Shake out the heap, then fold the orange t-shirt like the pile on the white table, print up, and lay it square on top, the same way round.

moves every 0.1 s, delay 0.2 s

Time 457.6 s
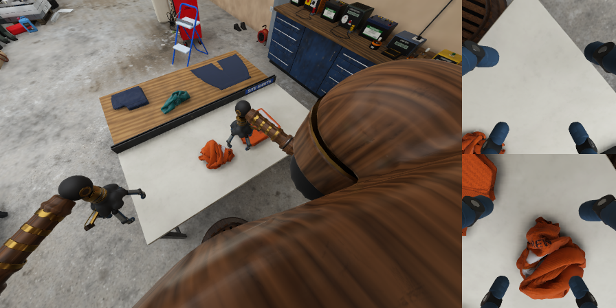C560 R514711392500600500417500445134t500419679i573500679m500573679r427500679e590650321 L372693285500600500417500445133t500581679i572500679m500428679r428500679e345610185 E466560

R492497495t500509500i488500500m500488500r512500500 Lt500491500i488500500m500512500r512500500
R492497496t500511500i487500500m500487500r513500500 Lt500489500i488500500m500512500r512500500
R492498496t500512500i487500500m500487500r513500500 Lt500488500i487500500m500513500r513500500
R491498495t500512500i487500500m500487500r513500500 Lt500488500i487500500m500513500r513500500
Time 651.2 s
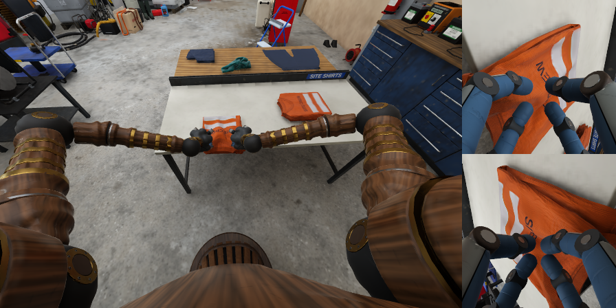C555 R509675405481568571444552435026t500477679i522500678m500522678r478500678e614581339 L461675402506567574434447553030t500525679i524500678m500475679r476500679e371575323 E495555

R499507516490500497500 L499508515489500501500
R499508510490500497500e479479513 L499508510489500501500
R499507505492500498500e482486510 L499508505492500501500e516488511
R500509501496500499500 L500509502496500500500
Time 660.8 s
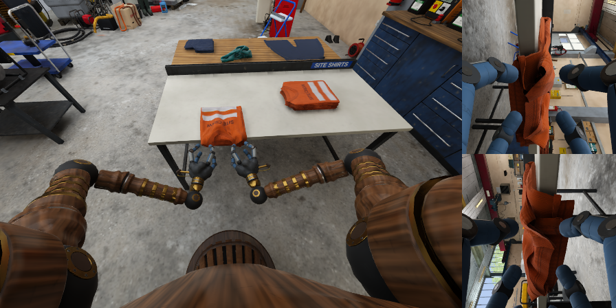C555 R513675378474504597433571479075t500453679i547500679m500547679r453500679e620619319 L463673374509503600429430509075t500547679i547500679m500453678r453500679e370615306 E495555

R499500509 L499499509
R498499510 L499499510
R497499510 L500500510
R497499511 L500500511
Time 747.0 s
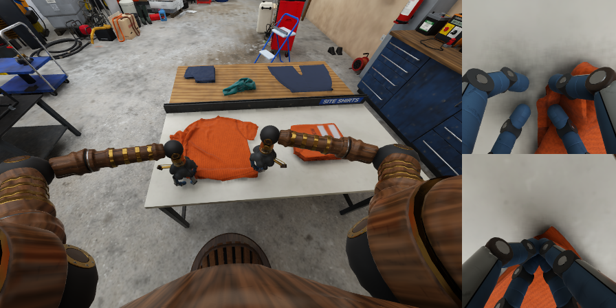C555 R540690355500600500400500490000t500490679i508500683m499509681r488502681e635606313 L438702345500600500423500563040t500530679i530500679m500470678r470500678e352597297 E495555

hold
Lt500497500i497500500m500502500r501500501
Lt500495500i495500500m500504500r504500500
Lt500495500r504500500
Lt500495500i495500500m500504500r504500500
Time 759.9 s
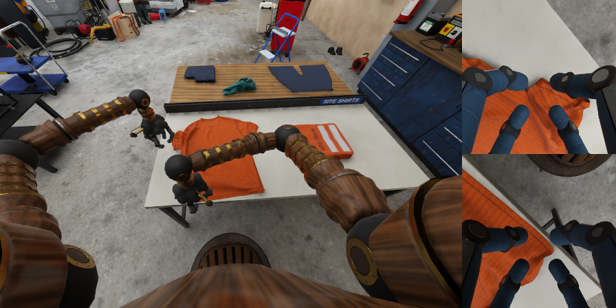C555 R459672306500600500400500490045t500468679i532500679m500532679r468500679e555613344 L401672391500600500400500491045t500532679i532500679m500468679r468500679e351584301 E495555

B530501500
B536502500
B539502500
B538502500
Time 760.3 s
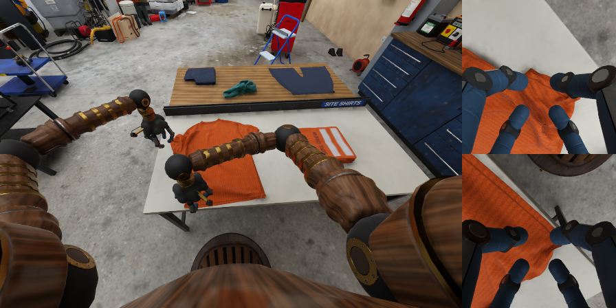C555 R459672307500600500400500490045t500468679i532500679m500532679r468500679e555613344 L400673392500600500400500490045t500532679i532500679m500468679r468500679e352584302 E495555

B534501500
B527501500
B519501500
R501499497 B510500500
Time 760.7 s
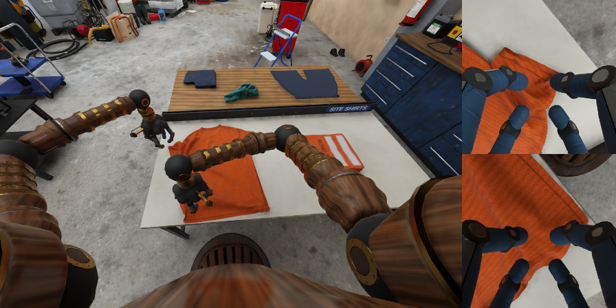C555 R460672305500600500400500490045t500468679i532500679m500532679r468500679e556613342 L401673390500600500400500491045t500532679i532500679m500468679r468500679e351584299 E495555

hold
hold
hold
hold
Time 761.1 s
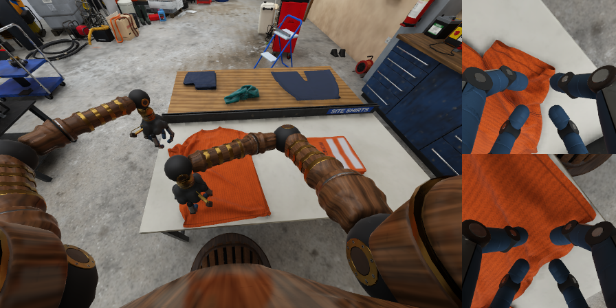C555 R459672305500600500400500490045t500468679i532500679m500532679r468500679e555613343 L401672391500600500400500491045t500532679i532500679m500468679r468500679e351584300 E495555

hold
hold
hold
hold
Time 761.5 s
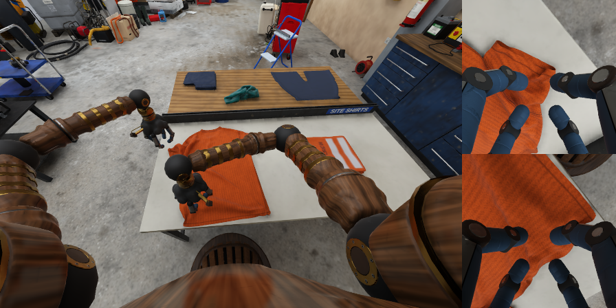C555 R459672306500600500400500490045t500468679i532500679m500532679r468500679e555613343 L401672391500600500400500491045t500532679i532500679m500468679r468500679e352584301 E495555

hold
R501502499 L501502499
R501509500e501509500 L501509499e503511503
R501516500e500517500 L501515499e502518503
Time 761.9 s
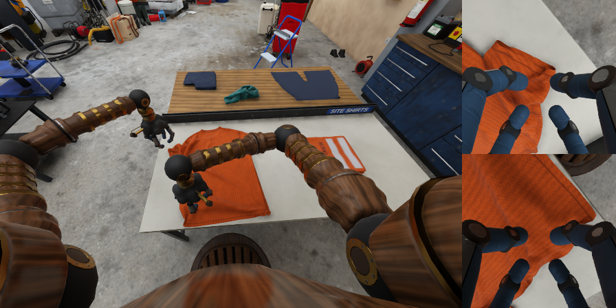C555 R459672306500600500400500490045t500468679i532500679m500532679r468500679e555613344 L401672391500600500400500491045t500532679i532500679m500468679r468500679e351584301 E495555

R501517499e500519501 L501517499e502520502
R501512499e500514501 L501511500e502515502
L501504499
hold
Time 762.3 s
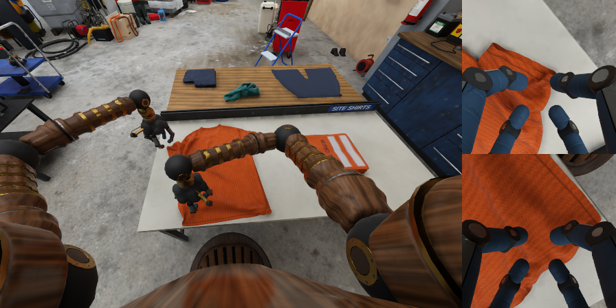C555 R459672306500600500400500490045t500468679i532500679m500532679r468500679e555613343 L401672391500600500400500491045t500532679i532500679m500468679r468500679e351584300 E495555

hold
hold
hold
R498500496t500503500i498500500m500498500r502500500 L501508503t500497500i497500500m500502500r502500500
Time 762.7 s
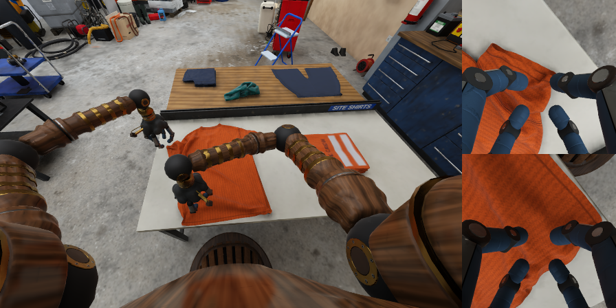C555 R459672306500600500400500490045t500468679i532500679m500532679r468500679e555613344 L401672391500600500400500491045t500532679i532500679m500468679r468500679e351584301 E495555

R495501492t500504498i494500498m500495498r506500498 L501517507t500496499i494500498m500507498r506500498
R494501490t500502500i498500500m500499500r502500500 L502520508t500499500i498500500m500502500r501500500
R495501490t500504499i495500498m500495498r505500498 L501518507t500497499i494500498m500506498r505500498
R495500490t500508497i490500495m500489495r510500495 L501517505t500491497i488500495m500512495r512500495
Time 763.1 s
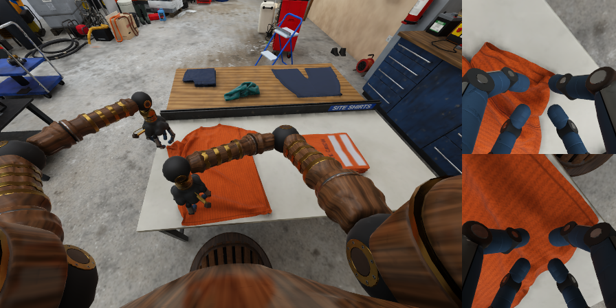C555 R457672304500600500400500490039t500471678i528500678m500529678r472500678e552614343 L401678394500600500400500491038t500529678i528500678m500472678r471500678e354588303 E495555

R495500491t500499501i502500501m500501501r499500501 L501516505t500501501i502500501m500498501r499500501
R495501491 L501515504e508506507
R495501491t500495502 L501515503
R494500491r497500501 L501515501
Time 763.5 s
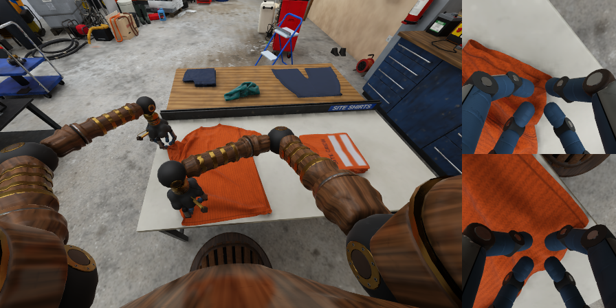C555 R455673300500600500400500490035t500472679i527500678m500527678r473500678e548615342 L401686397500600500400500491035t500528678i527500678m500474678r473500677e357591305 E495555

R494500490 L501515500
R495500490 L501512500
R495500492 L501509500
R497500495
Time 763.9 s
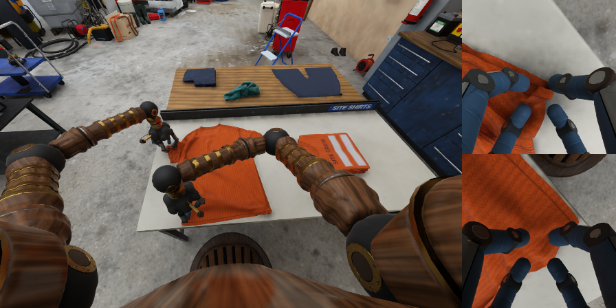C555 R452673296500600500400500490039t500471679i530500679m500529679r470500679e544616341 L401693397500600500400500491039t500530679i530500679m500471679r471500678e359595305 E495555

L501500499
hold
Lt500495500i495500500m500505500r504500500
hold
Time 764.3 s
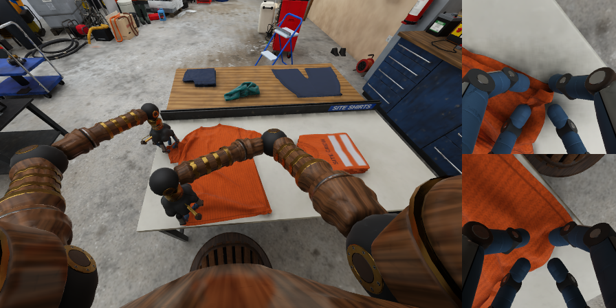C555 R451673295500600500400500490039t500471679i530500679m500529679r470500679e543616341 L401694398500600500400500491039t500530679i530500679m500471679r471500678e359596306 E495555

Lt500494500i495500500m500505500r504500500
Lt500495500i495500500m500505500r505500500
Lt500495500i495500500m500505500
Lt500494500i495500500m500505500r505500500
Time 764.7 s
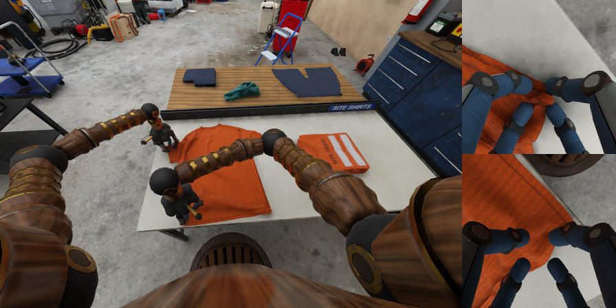C555 R451673295500600500400500490039t500471679i530500679m500529679r470500679e543616341 L401694398500600500400500491027t500523679i524500679m500477679r475500679e359596305 E495555

Lt500494500i495500500m500505500r505500500
Lt500494500i495500500m500505500r505500500
Lt500494500i494500500m500505500r505500500
Lt500494500i494500500m500505500r506500500
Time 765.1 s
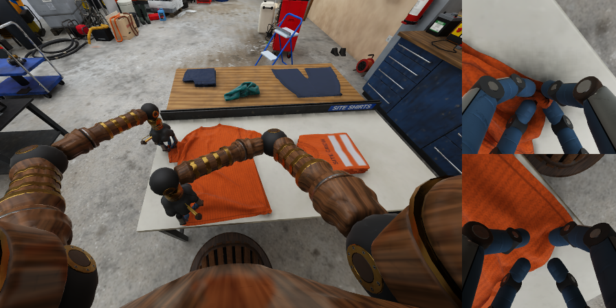C555 R451673295500600500400500490039t500471679i530500679m500529679r470500679e543616341 L401694398500600500400500491014t500516679i518500679m500483679r480500679e359596306 E495555

Lt500494499i494500499m500505499r506500499
Lt500493499i494500500m500506500r507500499
Lt500493498i493500499m500507499r508500498
Lt500497499i492500499m500502499r503501498
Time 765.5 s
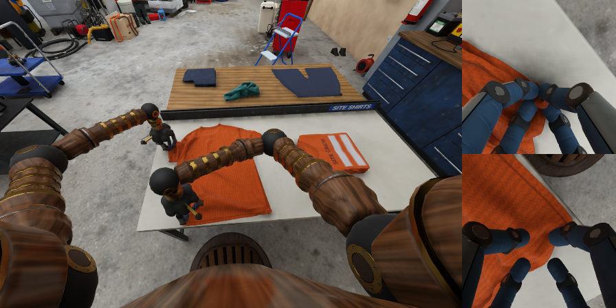C555 R451673295500600500400500490039t500471679i530500679m500529679r470500679e543616341 L401694398500600500400500491006t500511680i514500680m500486680r483499681e359596306 E495555

R501500499 Lt500491495i488499494m500511494r513501494
Lt500479487i472499481m500528482r529501482
Lt500469479i460499467m501542468r543501468
R501499499 Lt500466475i455499461m501546462r547501462
L501501499
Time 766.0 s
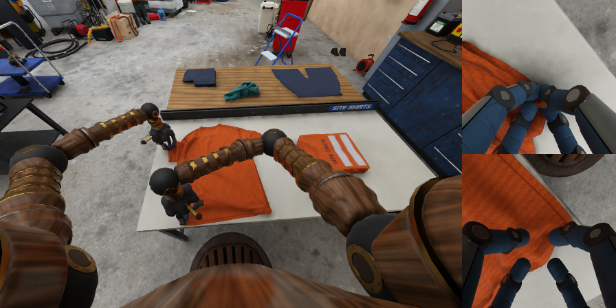C555 R451674295500600500400500490039t500471679i530500679m500529679r470500679e543616341 L401694398500600500400500491002t500509680i511501680m499487680r485499680e359596306 E495555

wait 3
L500499499
L498497500
L495493502
L493489503
L492489503
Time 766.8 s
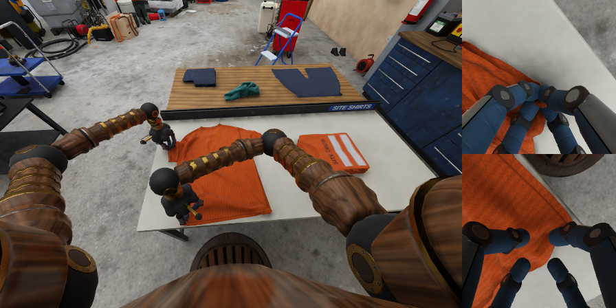C555 R451673295500600500400500490039t500471679i530500679m500529679r470500679e543616341 L400693398500600500400500491002t500509680i511501680m499487680r485499680e359595305 E495555

L491491503
L490493504
L490496504
L490498504e503497505
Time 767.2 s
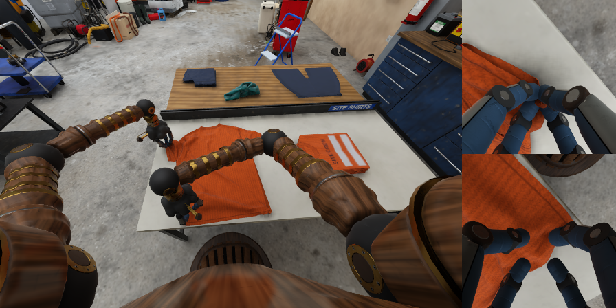C555 R451673295500600500400500490039t500471679i530500679m500529679r470500679e543616341 L396690399500600500400500491002t500509680i511501680m499487680r485499680e358593305 E495555

L490499505
L489499505
L489500504
L487500505
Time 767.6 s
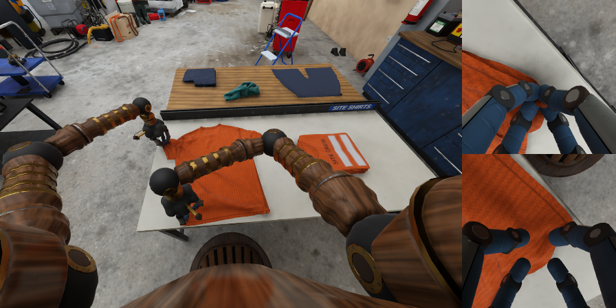C555 R451673295500600500400500490039t500471679i530500679m500529679r470500679e543616341 L391689402500600500400500491002t500509680i511501680m499487680r485499680e359592306 E495555

L487501506
L490501504
L496500501
hold
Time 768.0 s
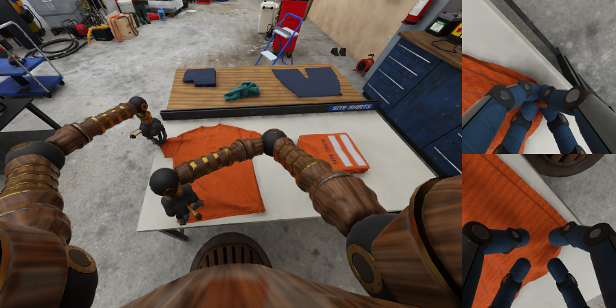C555 R451673295500600500400500490039t500471679i530500679m500529679r470500679e543616341 L385690405500600500400500491002t500509680i511501680m499487680r485499680e359593307 E495555

hold
hold
hold
L501498499
hold
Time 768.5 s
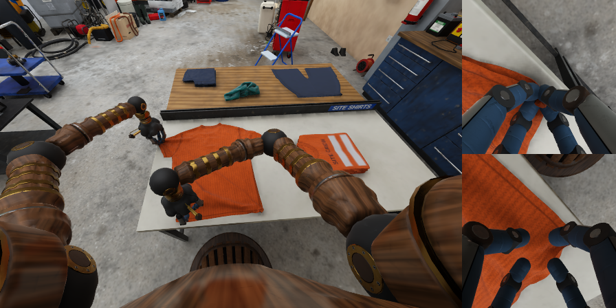C555 R451673295500600500400500490039t500471679i530500679m500529679r470500679e543616341 L384690405500600500400500491002t500509680i511501680m499487680r485499680e359593307 E495555

hold
L501498499
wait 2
R490503504500507500500t500499500i501500500m500501500r499500500
R479506509500515500500
R476508510500517500500t500499500e485505494
R478509509500517500500e486504494
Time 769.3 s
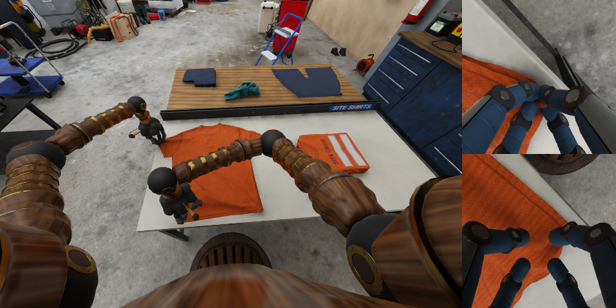C555 R446675297500600500400500501041t500470679i530500679m500530679r470500679e539617339 L384690405500600500400500491002t500509680i511501680m499487680r485499680e359593307 E495555

R480509509500517501500e488506494
R482510508501517501500
R484510506501517501500
R486510505500517501500
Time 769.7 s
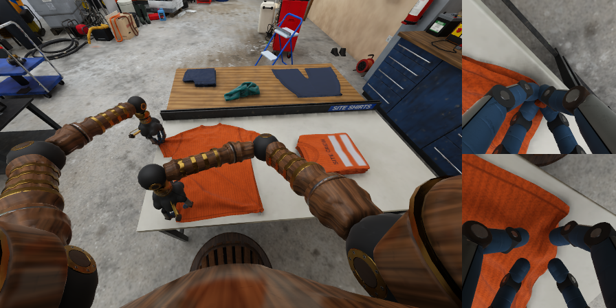C555 R437679301501600500404501527041t500469679i531500679m500530679r470500679e533620336 L384690405500600500400500491002t500509680i511501680m499487680r485499680e359593307 E495555

R488511505500517501500
R491512504501517501500
R493512503501516501500
R495512502500515501500e497507494
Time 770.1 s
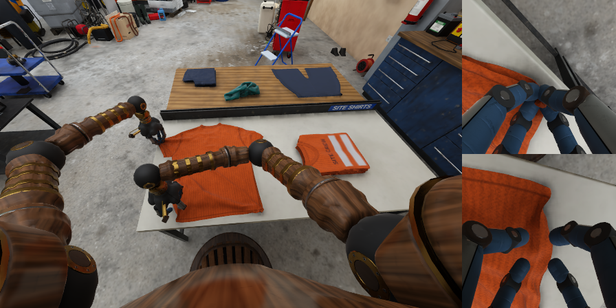C555 R431684304501600499413501548041t500469679i531500679m500530679r470500679e531623333 L384690405500600500400500491002t500509680i511501680m499487680r485499680e359592307 E495555

R497514501500510500500
R498516501
R499515500
R500511500
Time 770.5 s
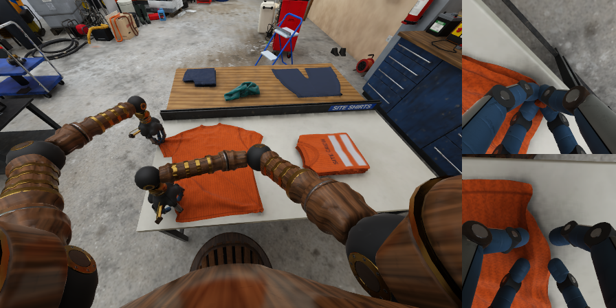C555 R429691305501600499423501564041t500469679i531500679m500530679r470500679e529627330 L384690405500600500400500491002t500509680i511501680m499487680r485499680e359592307 E495555

R501506499
hold
hold
Rt500505500i495500500m500496500r504500500
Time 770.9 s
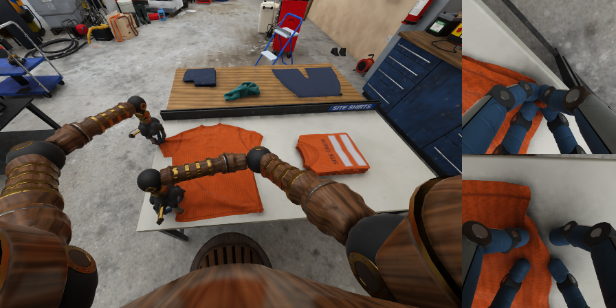C555 R428694305501600500423501564041t500470679i531500679m500530679r470500679e529629329 L384690405500600500400500491002t500509680i511501680m499487680r485499680e359593307 E495555

hold
Rt500505500i495500500m500495500r504500500
Rt500504500i495500500m500495500r504500500
Rt500504500i495500500m500495500r504500500
Rt500504500i495500500m500495500r504500500
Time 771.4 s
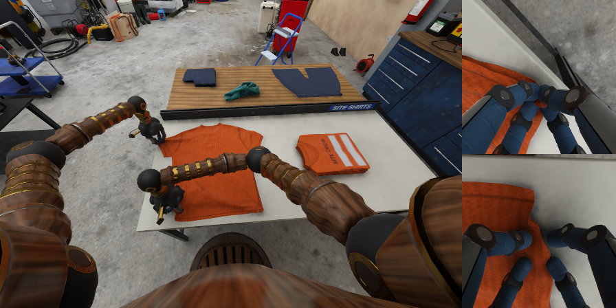C555 R428694305501600500423501564031t500475679i526500679m500526679r474500678e529629329 L384690405500600500400500491002t500509680i511501680m499487680r485499680e359593307 E495555

Rt500504500i494500500m500495500r504500500
Rt500504501i494500500m500495500r504500501
Rt500504500i494500499m500494499r504500500
Rt500505500i494500499m500494499r505500500
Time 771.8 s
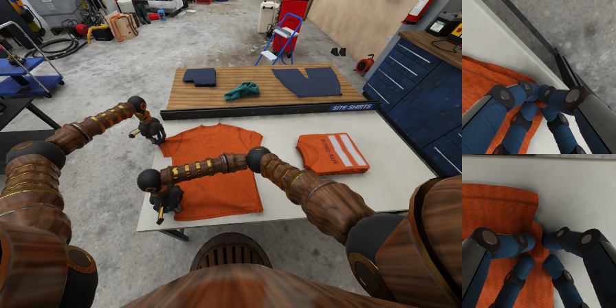C555 R428694305501600500423501564021t500480679i520500679m500520679r479500679e529629329 L384690405500600500400500491002t500509680i511501680m499487680r485499680e359593307 E495555

Rt500506500i494500500m500494500r506500500
Rt500505500i495500500
Rt500506500i494499500m499495500r506500500
Rt500502499i493499499m499494499r507500499
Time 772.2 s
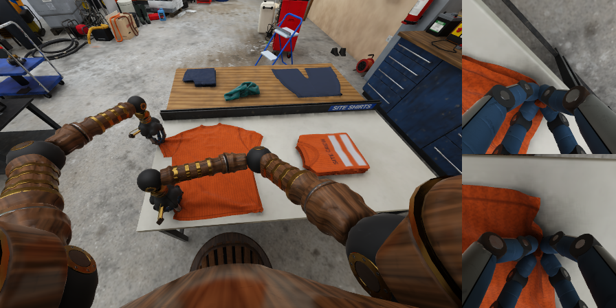C555 R428694305501600500423501564010t500485679i514501679m501515679r482500679e529629329 L384690405500600500400500491002t500509680i511501680m499487680r485499680e359593307 E495555

Ri494499499m499493499r502500498
Ri497498498m499492500
Rm499492500
Rt500514492i478499487m499482487r521501489
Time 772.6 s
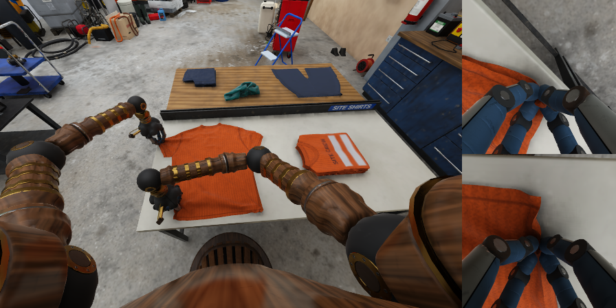C555 R428694306501600500423501564007t500485680i512502682m501512680r484499681e529628329 L384690405500600500400500491002t500509680i511501680m499487680r485499680e359593307 E495555

Rt500525484i462500474m500467473r536501477
Rt500533476i452499460m499457459r546502464
Rm499457461
hold
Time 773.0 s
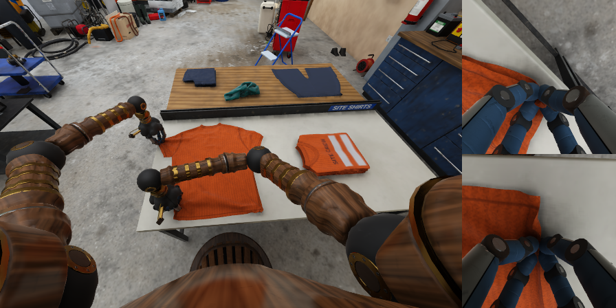C555 R428694305500600500423501564003t500487679i512502681m502510680r486499679e529629329 L384690405500600500400500491002t500509680i511501680m499487680r485499680e359593307 E495555

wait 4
R502496499i453498461 L503490500500499499500
R502491498501500499500 L506481501500499498500e500492502
R503488498501500498500 L510477501501500498500e500490505
R503488498500500498500m498457462 L513478501500500498500e501491503
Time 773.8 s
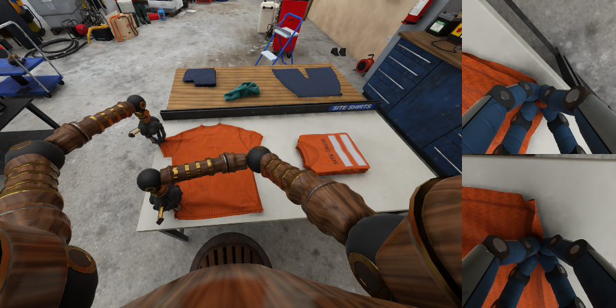C555 R429692305501600500423501564003t500488679i512502680m502510680r486499679e529628329 L385686405501600500401501490002t500509680i511501680m499487680r485499680e359591307 E495555

R504490498500500497500 L516479502500500498500
R504490498 L517480502500500497500
R505491498500500498500 L520482501500500497500
R507491499500500497500 L522482502501500496500
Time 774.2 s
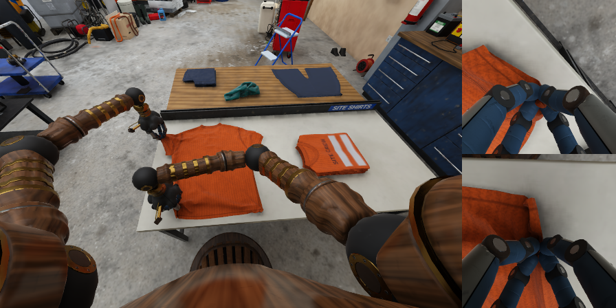C555 R430688305505600500423503564003t500488679i512502680m502510680r486499679e527626330 L392677407505600500401505490002t500509680i511501680m499487680r485499680e358587308 E495555

R508492499501500497500e496489506 L527482503501500496500
R509492499501500497500e497485509 L530483503500500496500
R510492498500500497500e498486509 L535484503500501496500
R511493499500500497500e499487509 L538484503500500496500e511497512
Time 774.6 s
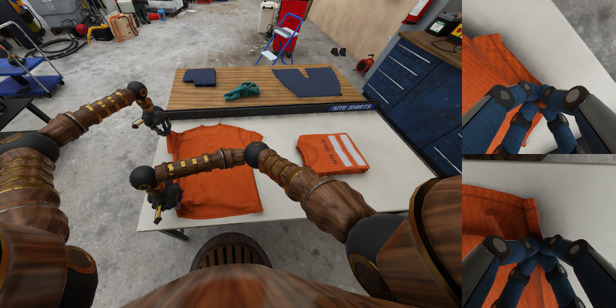C555 R433685305509600501423506564003t500488679i512502681m502510680r486499679e527622333 L403670408510599501401510490002t500509680i511501680m499487680r485499680e360586310 E495555

R512494499500500497500e501487508 L541484504501500496500e512497514
R512494499500500497500e501488507 L541485504501500496500e514499513
R508496499e500492504 L526491501500500497500
L509497499
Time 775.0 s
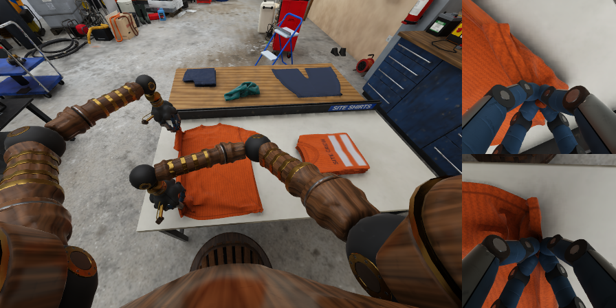C555 R438682304513599501423509564003t500488679i512502681m502510680r486499679e527617336 L420664410516599502402516490002t500509680i511501680m499487680r485499680e364584314 E495555

hold
hold
hold
R502499499
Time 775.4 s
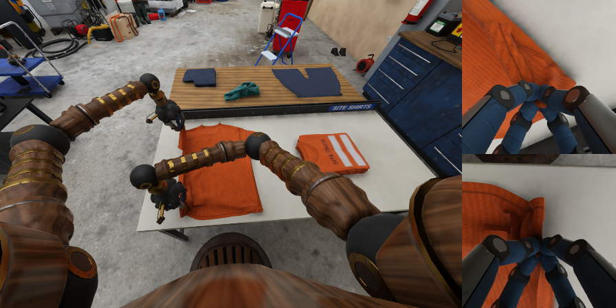C555 R438682304514599501424510564003t500488679i512502681m502510680r486499679e527616337 L422663410517598501402517490002t500509680i511501680m499487680r485499680e365584315 E495555

hold
hold
Rr543501466
hold
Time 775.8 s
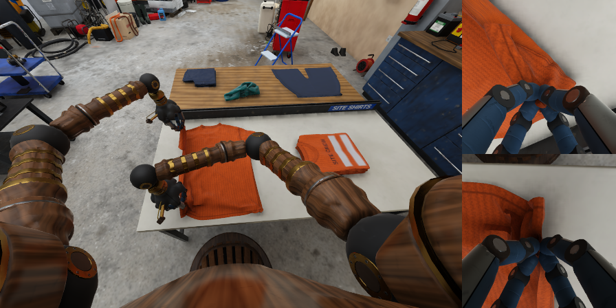C555 R439682304514599501424510564003t500488679i512502681m502510680r486499679e527616337 L422663410517598501402517490002t500509680i511501680m499487680r485499680e365584315 E495555

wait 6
R506500499500500498500e498495503 L519503501501500498500
R511501500500500495500e497490505 L538507503501500496500
R513501501501500495500e497488506 L544509504500500496500
R512501501501500495500e498487506 L542509504501500496500
R511502499500500495500e495488504 L538510502501500495500
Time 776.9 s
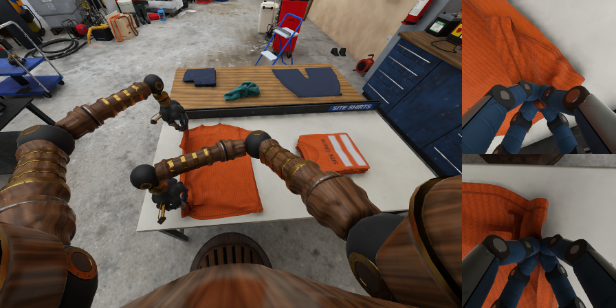C555 R442682305518598502424513564003t500488679i512501681m502510680r486499679e527613339 L432665411521598502403521490002t500509680i511501680m499487680r485499680e370588319 E495555

R510503500500500495500e494488504 L535511502501500495500
R509503500500500495500e494489503 L532512502501500495500
R509503500501500494500e494489503 L530512502501500495500
R508503500501500495500e492489502 L528513502501500496500
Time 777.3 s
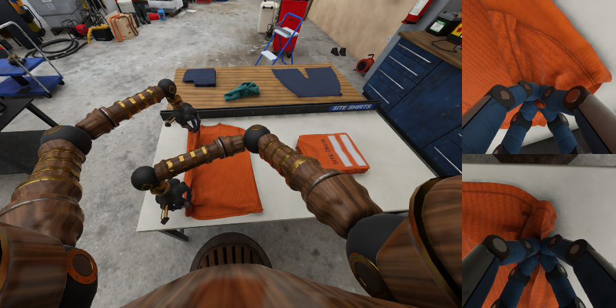C555 R445683305524597502425517564003t500488679i512501681m502510680r486499679e525609340 L446670413527596502404527491002t500509680i511501680m499487680r485499680e375592321 E495555

R508504499500499495500e493490502 L526514501501500496500
R507504500500500495500e493490502 L524514501501500496500
R507506500501500495500e492491501 L522516501501499496500
R506505500501500496500e492491500 L520516501501499496500
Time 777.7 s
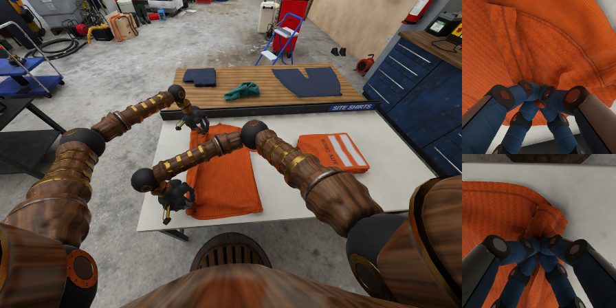C555 R449685305533594503426524564003t500488679i512501681m502510680r486499679e521603341 L460677414534594503406534491002t500509680i511501680m499487680r485499680e382599324 E495555

R506506499500500496500e492491500 L519517500501500496500
R505507499500500496500e490492499 L517517501501500496500
R504506499500500496500e490494498 L515517500501500496500
R503503500t500531478e494496499 L509510500
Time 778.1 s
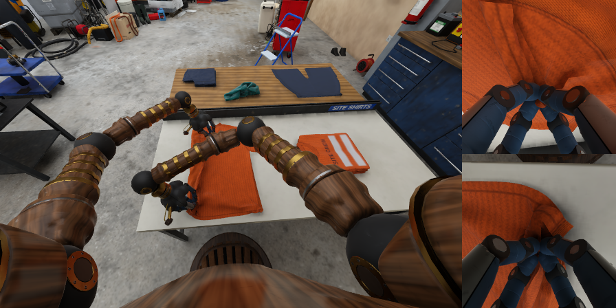C555 R452688305539592504428528564003t500488679i512501681m502510680r486499679e517599341 L469685415539592504409539491002t500509680i511501680m499487680r485499680e388605324 E495555

R502501500500500499500
hold
hold
hold
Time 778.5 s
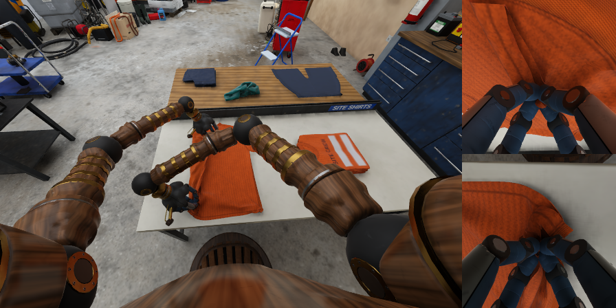C555 R453690306542591504429531564003t500488679i512502681m502510680r486500679e516598341 L472689415542591504410542491002t500509680i511501680m499487680r485499680e389607324 E495555

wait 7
R503499499t500530478i453498461m498458464
R506499499t500521485i465498473m498470475r532500477
R506499499t500502494i491498490m498494491r509500492
R505499500t500489499i510498497m498512498r491500499
